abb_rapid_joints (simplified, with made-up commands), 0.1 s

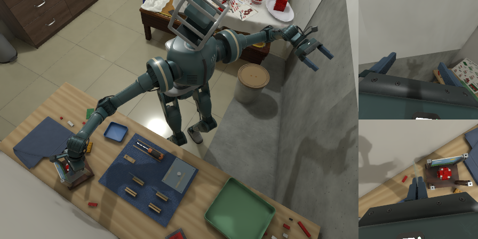R joints -20 65 59 79 -144 94 37, 248 -794 241, 10 -49 -87, -98 -18 -1, 2. L joints -14 77 57 128 56 -64 -143, 441 451 523, 98 16 -13, 16 -99 1, 110. Torso joints 410. Base. Camera 756 -500 1308, -42 24 -88, 49 87 1
T_ROB_R: MoveAbsJ [-19.9,64.6,58.8,79.3,-143.8,94.2,37.4], v10, fine, tool0;
T_ROB_R: g_MoveTo 2.2;
T_ROB_L: MoveAbsJ [-14.4,76.9,57.3,127.9,56.1,-64.1,-142.6], v10, fine, tool0;
T_ROB_L: g_MoveTo 110.0;
Set_torso [409.8];
Set_base [0.0,0.0,0.0];

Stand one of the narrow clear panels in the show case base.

T_ROB_R: MoveAbsJ [-20.3,66.0,59.0,76.4,-144.9,94.0,39.7], v150, fine, tool0;
T_ROB_R: g_MoveTo 0.3;
Set_base [-0.1,-0.1,0.0];
